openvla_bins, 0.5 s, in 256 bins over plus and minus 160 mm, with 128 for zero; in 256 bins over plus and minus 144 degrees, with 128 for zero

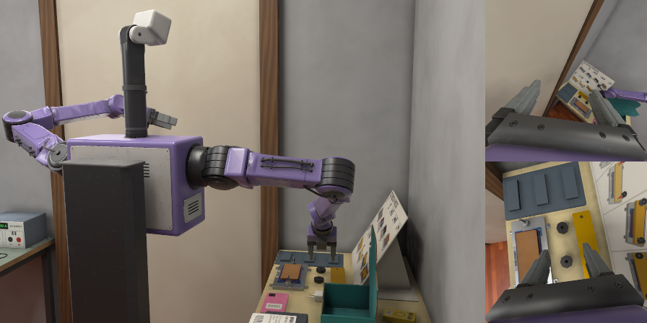R 271 321 1645, 10 79 60, 98 2 -19, 62. L -270 -144 1824, 92 27 28, 31 -7 -95, 94. Base. Camera 1446, -1 -99 -14

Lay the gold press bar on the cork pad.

147 139 121 126 128 128 168 128 128 128 128 128 128 255 128 128 128
